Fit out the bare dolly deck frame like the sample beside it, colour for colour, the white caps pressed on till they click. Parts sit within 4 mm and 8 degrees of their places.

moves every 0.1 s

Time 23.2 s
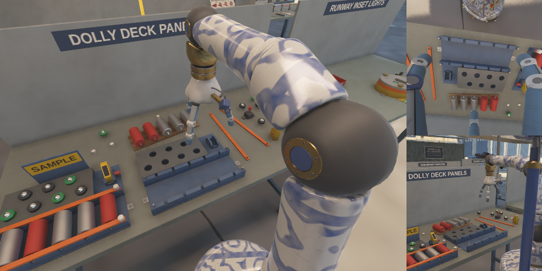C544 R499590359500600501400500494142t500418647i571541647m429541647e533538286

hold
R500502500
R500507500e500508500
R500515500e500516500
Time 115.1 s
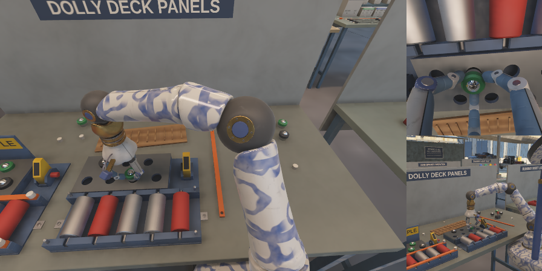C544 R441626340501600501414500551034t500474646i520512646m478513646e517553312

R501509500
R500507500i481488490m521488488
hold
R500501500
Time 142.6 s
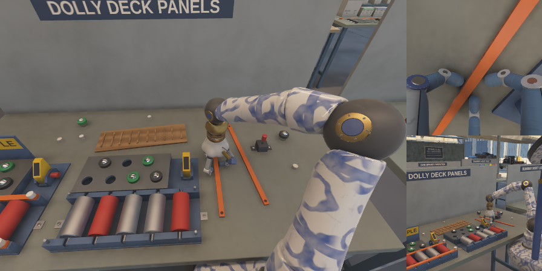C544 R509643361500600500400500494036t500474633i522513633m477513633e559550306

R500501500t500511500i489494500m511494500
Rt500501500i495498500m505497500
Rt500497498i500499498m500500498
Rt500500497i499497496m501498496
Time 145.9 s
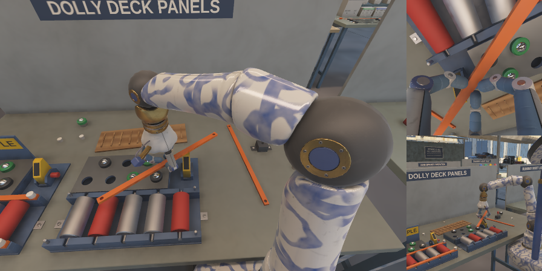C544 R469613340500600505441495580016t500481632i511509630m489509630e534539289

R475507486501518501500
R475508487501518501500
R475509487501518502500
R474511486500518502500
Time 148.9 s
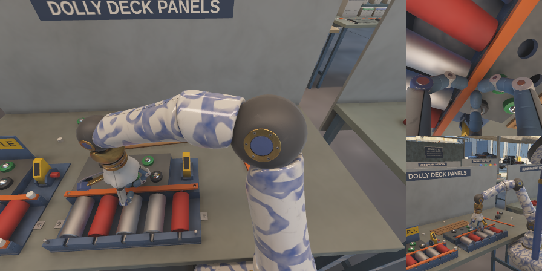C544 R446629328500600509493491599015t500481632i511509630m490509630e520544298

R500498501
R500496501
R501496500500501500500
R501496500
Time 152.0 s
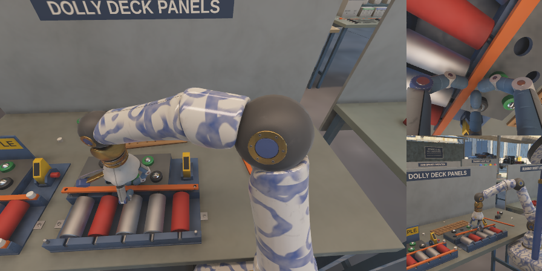C544 R446626328498600509495491599015t500481632i511509630m490509630e521543297

hold
R500498500
hold
hold
hold
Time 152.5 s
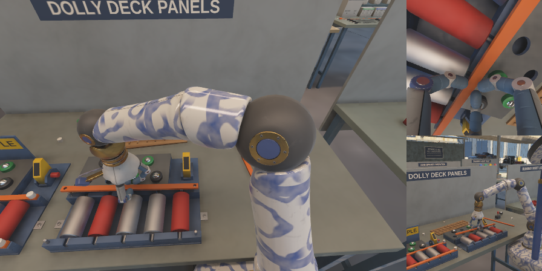C544 R446625328498600509495491599015t500481632i511509630m490509630e521543296

R500501500500499498500
R500501499500499496500
R500501500500500497500
R500500500
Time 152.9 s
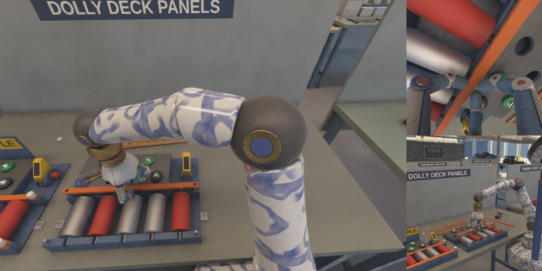C544 R446626328502600509494491599015t500481632i511509630m490509630e520544297

hold
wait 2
R500500500
R500501499
R500503499500500499500t500506497i498497499m501497499
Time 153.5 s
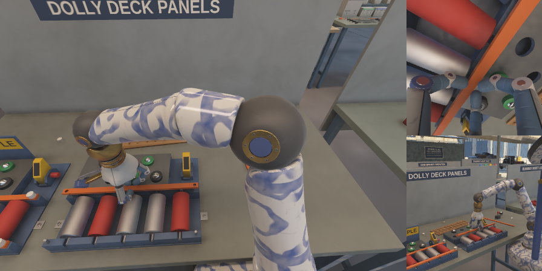C544 R446626327502600509494491599015t500481632i511509630m490509630e519544298

R500504500
R500505500
R501505500t500505498i498496497m501496498
R500505500
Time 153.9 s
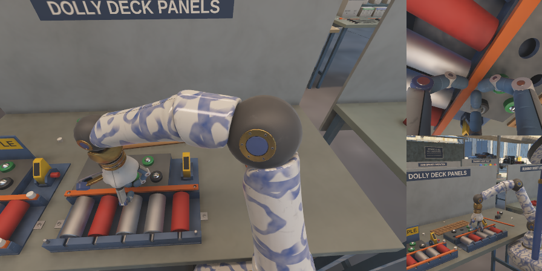C544 R446629327502600509494491599015t500481632i510509631m490509631e519544298

R500505500
R500499500
hold
hold
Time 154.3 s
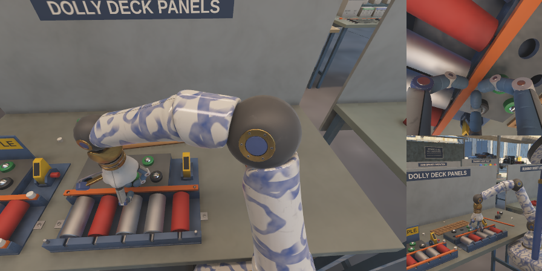C544 R446629327502600509494491599015t500481632i510509630m490509630e519544298

R501500500
hold
hold
hold
R500501500i499496498
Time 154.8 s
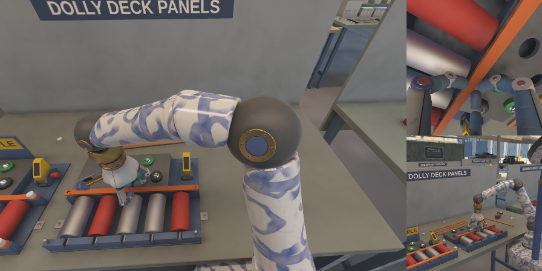C544 R446629327502600509494491599015t500481632i510509630m490509630e519544298

Rt500502498i502498499m498498499
Rt500497500i508501501m492501501
Rt500494501i511503502m489503502
Rt500493502i510503502m490503502
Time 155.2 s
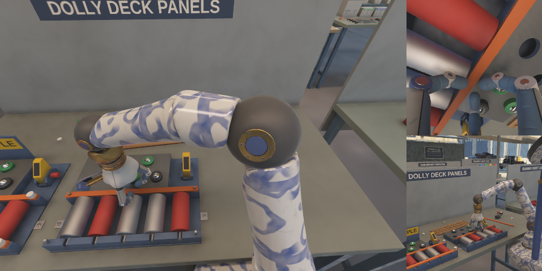C544 R446629327502600509494491599024t500480631i517510631m483510631e519544299

Rt500494502i505503501m495503501
R500501500t500495502i502501501m498501501
R500499500t500494502i502501500m498501500
R500492500t500493502
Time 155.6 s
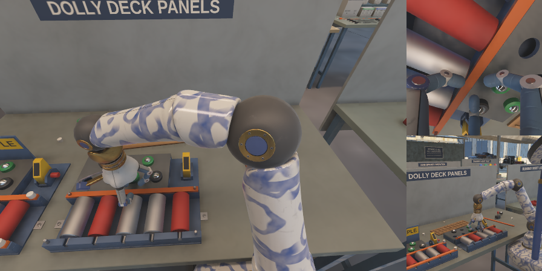C544 R446629328503600509494491599035t500475632i522513633m478513633e519544298

R502485500501501500500
R509482504500504501500t500500499
R520482509500508501500t500503499
R536484517499515501500
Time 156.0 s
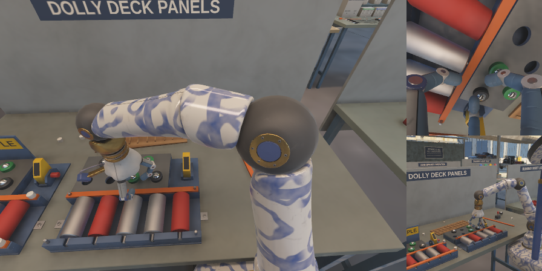C544 R448623329502600509498491600039t500471633i523513632m477513632e522542294

R549486522499521502500
R556488525499524502500
R557490525499524502500
R556493526499524501500
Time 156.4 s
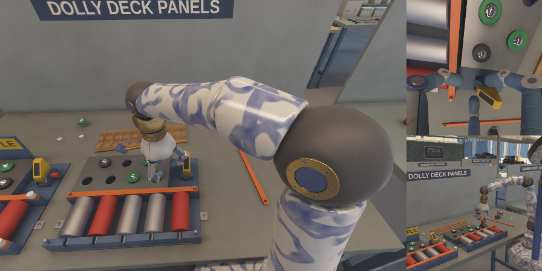C544 R469617338501600507529493595038t500473632i523513632m477513632e530537281

R557496526499525501500
R557501526498525501500
R557505526499524501500
R557510526499524500500
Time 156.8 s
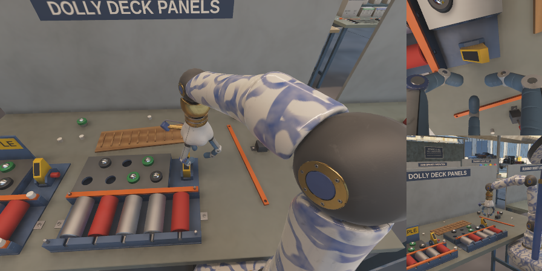C544 R497617351500600504566497575038t500473632i523513632m477513632e533536278

R556514525499524500500
R556519526499524500500
R557521526499524500500
R556521525499524500500e520508525
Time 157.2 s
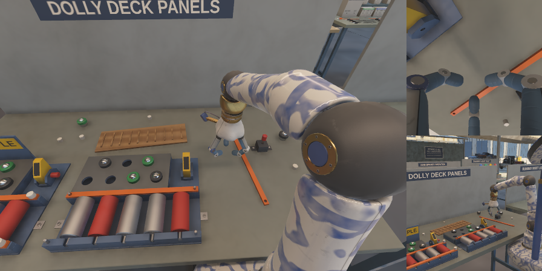C544 R522624363500600502588499547038t500473632i523513632m477513632e539538286

R551520523499522500500
R538518517499516500500
R522514511500510499500
R510507505
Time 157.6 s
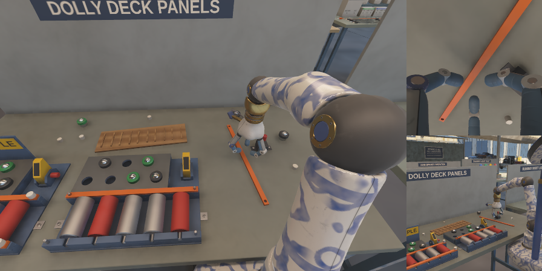C544 R539632370499600500597501523038t500473632i523513632m477513632e546541295

hold
hold
R499499500500500500500
hold
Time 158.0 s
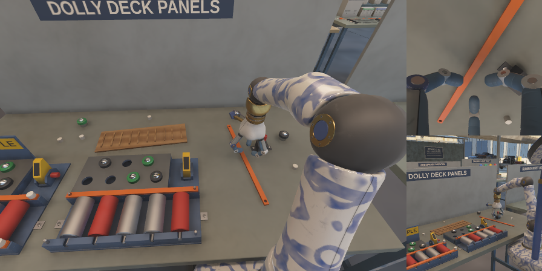C544 R540632371500600500598500522038t500473632i523513632m477513632e546542295

R500501500
R500507501
R501513501
R501517500499500501500
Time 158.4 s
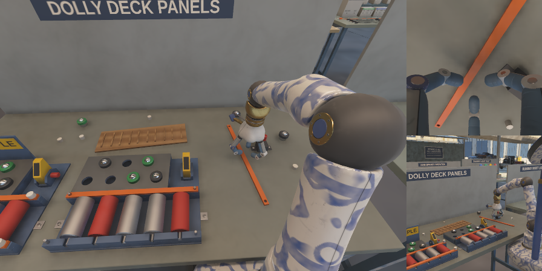C544 R540635371500600500598500522038t500473632i523513632m477513632e546542296

R500518500
R500515500
R500510500
hold
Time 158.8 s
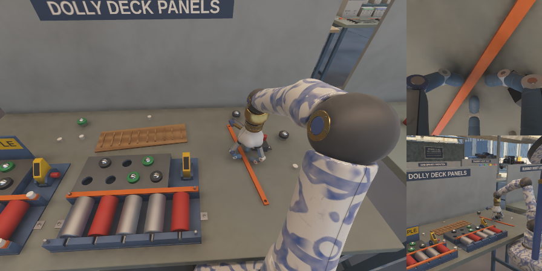C544 R540642371499600499598501522038t500473632i523513632m477513632e547544299

hold
hold
R500501500
R500503500
R500505500
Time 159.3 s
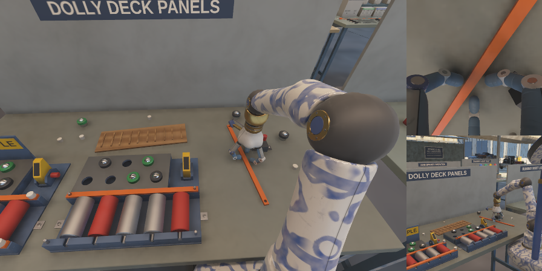C544 R540643371499600499598501522038t500473632i523513632m477513632e548544299

R500505500
R500505500
R500499500
R500499500i501501501m500501501
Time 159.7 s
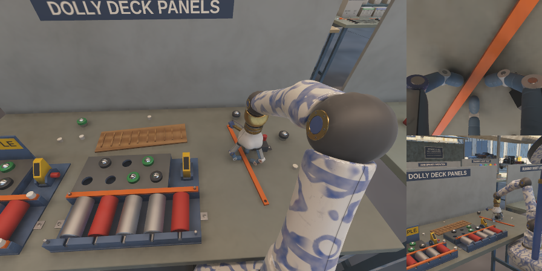C544 R540643371499600499598501522038t500473632i523513632m477513632e548544300

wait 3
Ri500500501
Rt500503500i498499500m502498500
Rt500508500i493496500m507496500
Rt500512500i490494500m510494500
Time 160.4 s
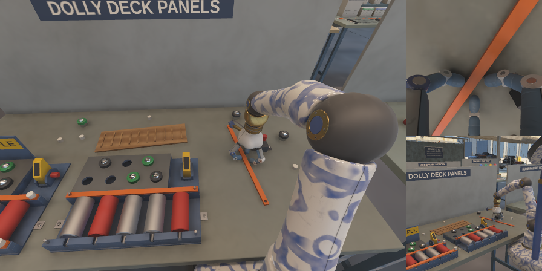C544 R540643371499600499598501522032t500476632i521512632m479512633e548544300

Rt500510500i490494500m510494500
Rt500497499i500500499m500500499
Rt500498497i500499497m500498497
Rt500501496i498498495m502497495
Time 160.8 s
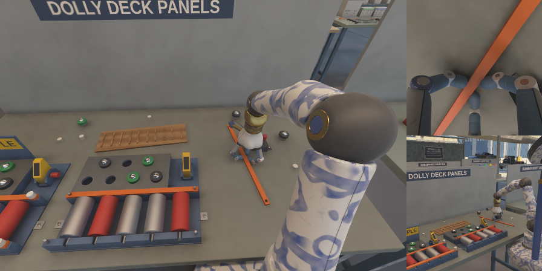C544 R540643371499600499598501522022t500480633i516510632m485510633e548544300

Rt500502498
Rt500505499i495497498m505497498
R500500500
R500501500i497497500
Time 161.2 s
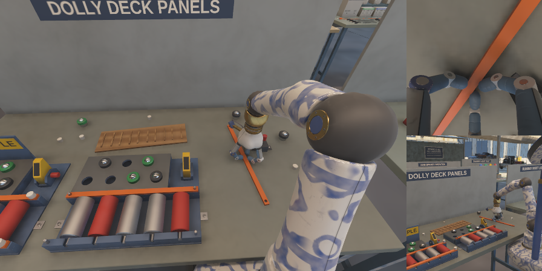C544 R540643371499600499598501522017t500480631i512509629m488509630e548544300

Rt500506498m503496499
Ri498496499
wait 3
R500492500
R499484499500499500500m501495498
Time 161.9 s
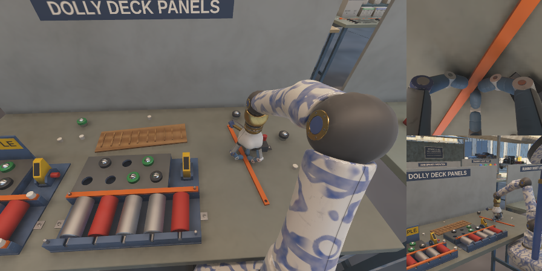C544 R540642371499600499598501522016t500481632i511509630m489509631e547544299

R495477495500497500500t500505497m502496497
R488474490501495500500
R477471482501491500500
R468470474500486500500
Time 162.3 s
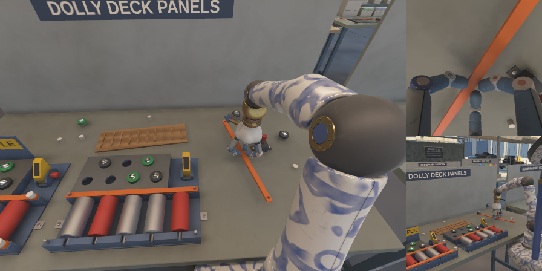C544 R534631366499600501595500530015t500481632i511509630m489509630e543540291

R462471470501483500500
R460472467501482500500
R460474466500482500500
R459478467500482500500
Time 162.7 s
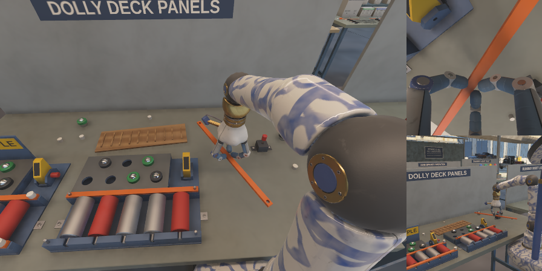C544 R518620353500600502584499554015t500481632i511509630m490509630e535536275

R459483467500482500500
R459488467500482500500
R459493467500482500500
R459496467501482500500
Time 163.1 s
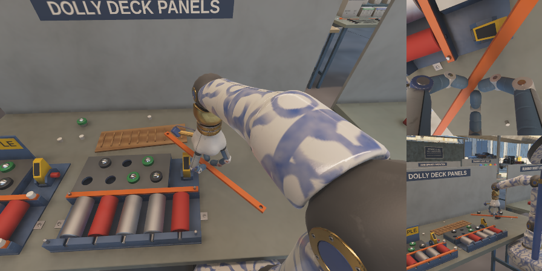C544 R500614338500600504567497574015t500481632i511509630m490509630e530535262

R459500466501482500500
R459502467500482500500
R459504467500482500500
R459506467501482500500
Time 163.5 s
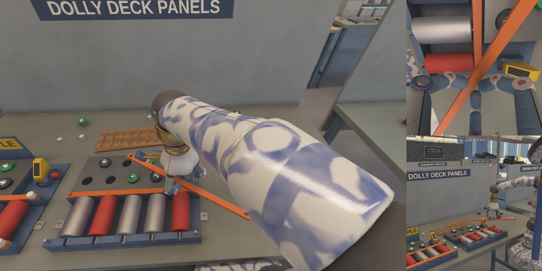C544 R482615323500600505545495589015t500481632i511509630m490509630e528536255

R458508467501482499500
R459509467500482499500
R459509467500482500500
R459509467500482500500
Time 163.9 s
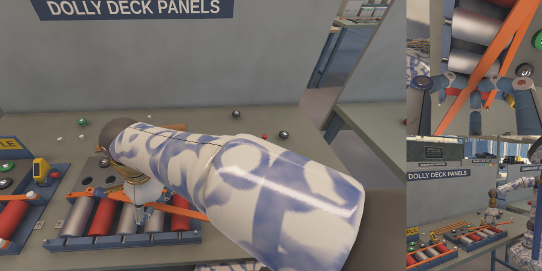C544 R465619309501600507519493598015t500481632i511509630m490509630e528535259

R460510469500483500500
R463510472500484500500
R473509478500488500500e493505540
R483509486500493500500
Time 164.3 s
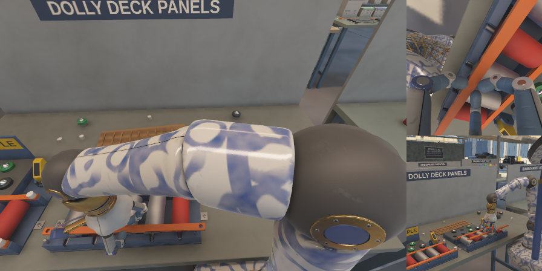C544 R451623298501600508497492600015t500481632i511509630m490509630e526536276

R492507494500497501500
R497504498
hold
hold
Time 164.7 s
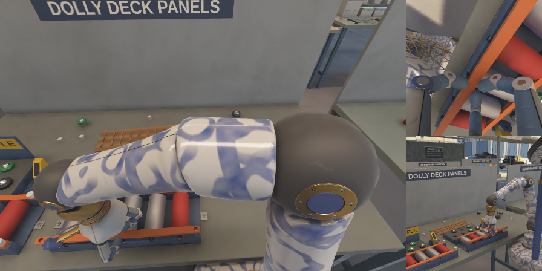C544 R448626295500600508493492599015t500481632i511509630m490509630e524537280

hold
R501500501
R500501502501500501500
R500501502
hold
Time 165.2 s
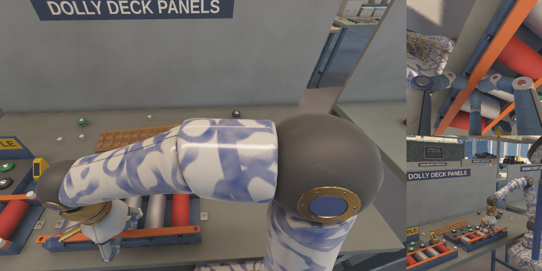C544 R448626296499600509493491599015t500481632i511509630m490509630e525537279

hold
hold
R500500500500501500500
R500501500
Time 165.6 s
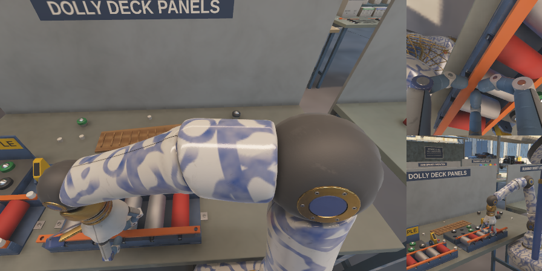C544 R448626296499600509494491599015t500481632i511509630m490509630e525537279

R500503499
R500505499
R500505500
R500505500
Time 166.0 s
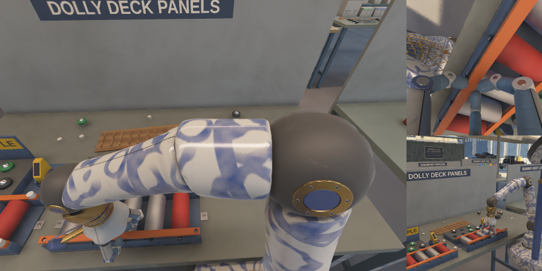C544 R448629296499600509494491599015t500481632i511509630m490509630e524537280

R501505500
R501505500
R500504500
hold
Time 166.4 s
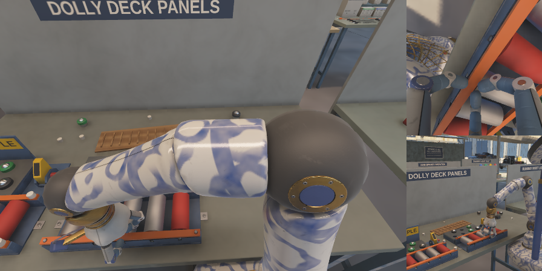C544 R448630296499600509494491599015t500481632i511509629m490509629e523538281

R500499500
Ri499497499m501496499
R500500500
hold
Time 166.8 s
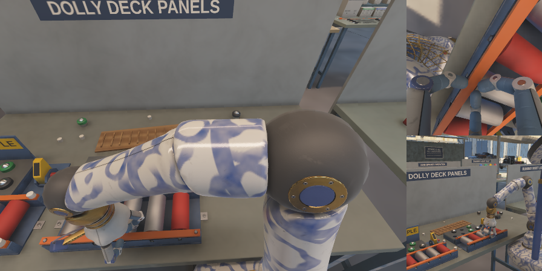C544 R448630296499600509494491599015t500481632i511509630m490509630e524538281

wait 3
R500501500t500502499i499499500m500498500
Rt500499500i501500500m499500500
hold
R501499500t500498500i502501500m498501500
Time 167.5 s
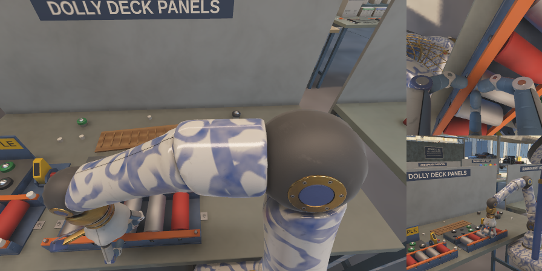C544 R448630296499600509494491599015t500480632i511508629m490508629e523538282

R501492500t500497500i503502501m497502501
R500484500t500495500i506503501m493504501
R500481500i508503502m492503502
R500483500t500498500m493502502
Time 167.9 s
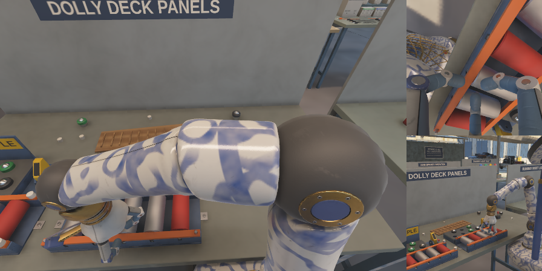C544 R448626296499600509494491599025t500476632i515511630m485511630e525537278

R500490500i505501502m495501502
hold
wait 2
Rt500500501
Rt500494506i506504506m494503506
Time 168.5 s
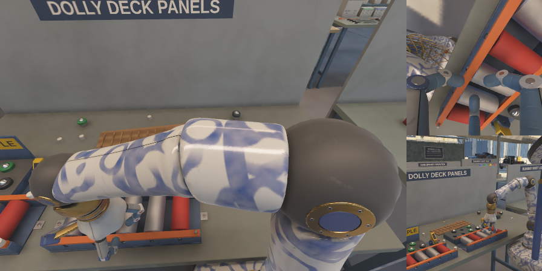C544 R448622296499600509494491599034t500475633i521512632m479513632e525536276

Rt500478514i521512514m479512514
Rt500463515i534520515m466519515
Rt500455507i538522508m462522508
Ri526515501m474515501
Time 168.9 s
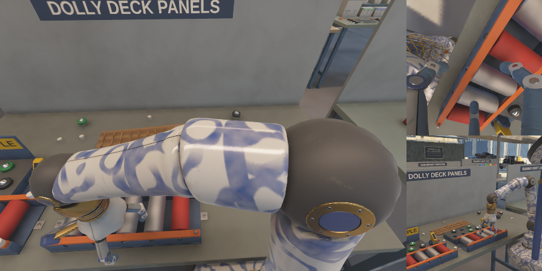C544 R448622296499600509494491599110t500437649i554531649m446531649e525536276

Rt500481497i517510497m483510497
hold
hold
hold
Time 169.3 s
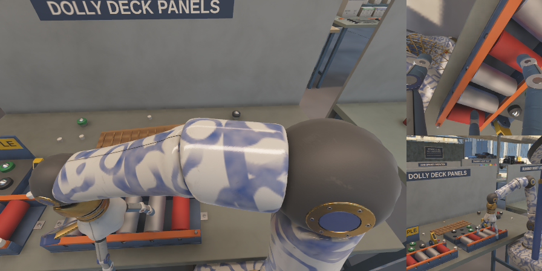C544 R448622296499600509494491599142t500418647i570541647m430541647e525536276

R500497500t500506500i498499500m503498500
R502494501t500514500i492496500m508495500
R509493504i490494500m510494500
R519494509499501500500t500509500i490494500m510494500
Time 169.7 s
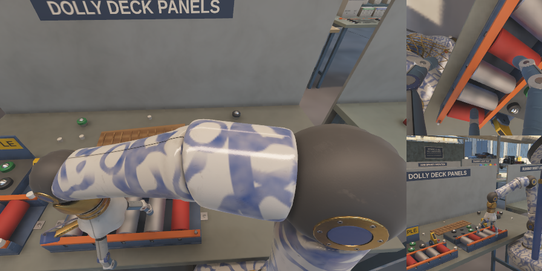C544 R449621296499600509494491599132t500428647i565538647m435537647e526536272

R536495517t500506500i491494500m510494500
R550496523499500500500i490494500m510494500
R556495525t500504500i490494500m510494500
R559496527499500499500t500506500i490495500m510494500
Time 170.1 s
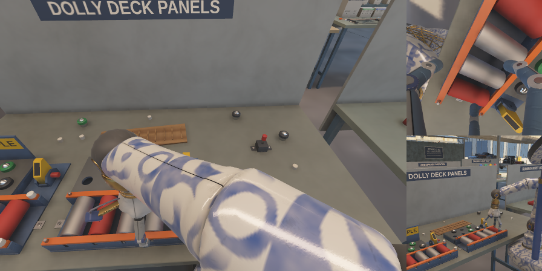C544 R468618305498600507495492600105t500437647i551529647m450529647e528537248

R560498527t500507500i490494500m510494500
R560499527499500499500t500508500i490494500m510494500
R560501527499500499500t500508500i490494500m510494500
R560503527499500498500t500509500i490494500m511494500
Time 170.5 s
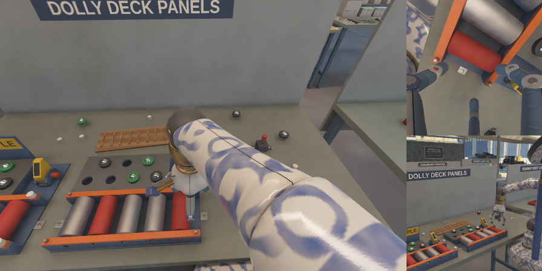C544 R494618317497600506495494600080t500446647i539523647m462522647e530538243

R560504527499500498500t500509500i489494500m511494500
R560506527499500498500t500510500i489494500m511494500
R560508527499500498500t500512500i489494500m509495500
R560510527499500498500t500512500i495497500m505497500
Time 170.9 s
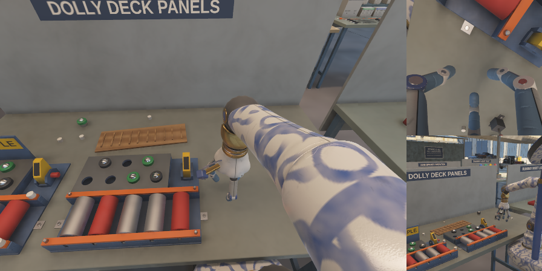C544 R516620328498600504494496600055t500457647i528516647m473516647e531536249

R560511527499500498500t500512500i496498500m503498500
R559511527499501498500t500503499i497498499m502499499
R559511527499501498500t500507497i488493495m512493495
R560512527499500499500t500503500i499499500m501500500
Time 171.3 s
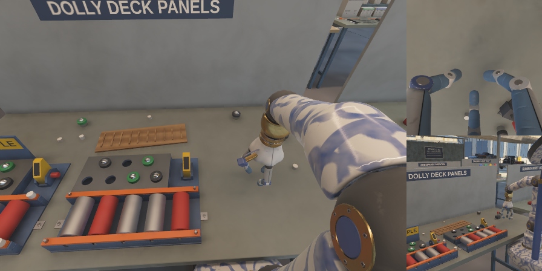C544 R541624339498600502495498600040t500468646i522513646m478513646e535535264

R560512527499500499500i502501501
R560512527499500498500t500502501i505503502m495503502
R559511527499500498500t500504499i495497498m505497498
R555510525t500512495i484491492m516491492
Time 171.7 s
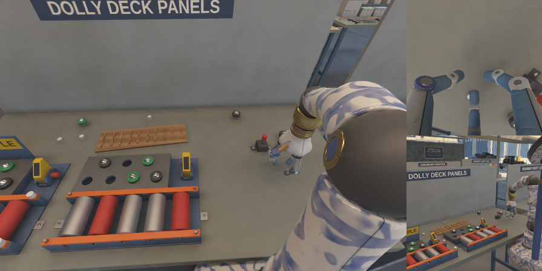C544 R567628351498600501495499600035t500473646i522512646m479513646e543537282

R542509519499500499500t500501501i502501501m498501501
R527507512t500497502
R513505506
R504502502
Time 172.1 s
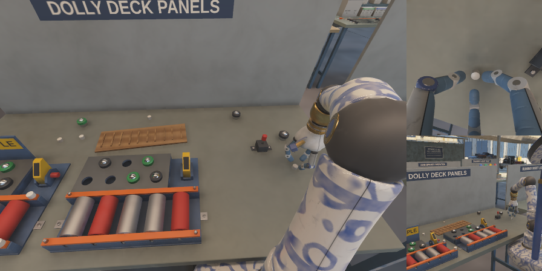C544 R583631358498600499495501600033t500475646i521512647m479512647e549541291

hold
R500500501500500499500
hold
R499501500t500503500i497498500m503498500
